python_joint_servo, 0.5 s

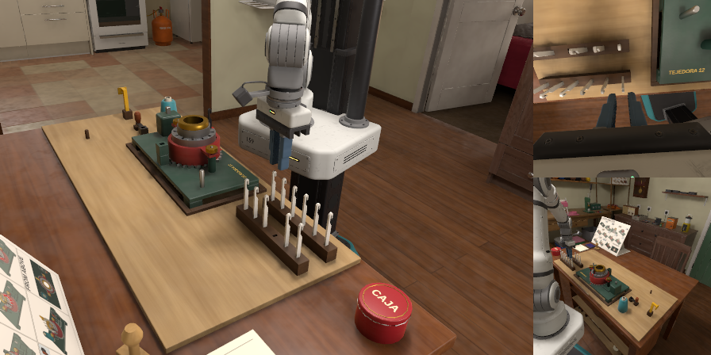R joints -36 16 115 0 49 51, 424 264 129, 0 0 -100, -26 -97 0, 17. Torso joints 384. Camera 1035 734 527, -67 -55 -49, -65 75 5
arm.servo_j([-0.627, 0.279, 2.012, 0.000, 0.848, 0.886])
arm.gripper.move(0.017)
torso.move(0.384)

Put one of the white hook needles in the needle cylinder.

arm.servo_j([-0.619, 0.288, 2.017, 0.002, 0.833, 0.876])
